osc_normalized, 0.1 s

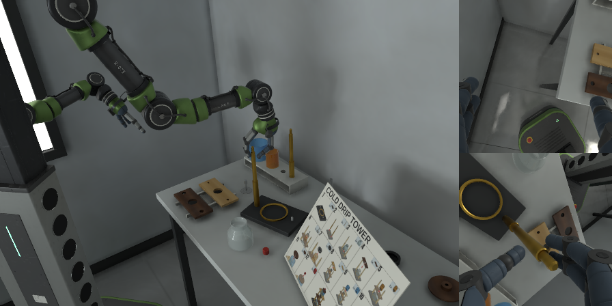R 367 -607 974, -16 39 -91, -35 84 42, 24, tips 0 -21 145, 12 20 147, -12 20 147. L 524 -57 998, 28 -29 -91, -59 -80 7, 126, tips 0 75 145, 12 -74 147, -12 -74 147. Base. Camera -876 -884 1690, 84 25 -48, 23 -97 -10

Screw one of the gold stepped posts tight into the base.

[0.000, 0.000, 0.000, 0.000, 0.000, 0.000, 0.75, 0.000, 0.011, 0.000, 0.000, -0.012, 0.000, 0.000, -0.011, 0.000, 0.000, 0.000, 0.000, 0.000, 0.000, 0.000, -1.00, 0.000, 0.000, 0.000, 0.000, 0.000, 0.000, 0.000, 0.000, 0.000, 0.000, 0.000, 0.000]
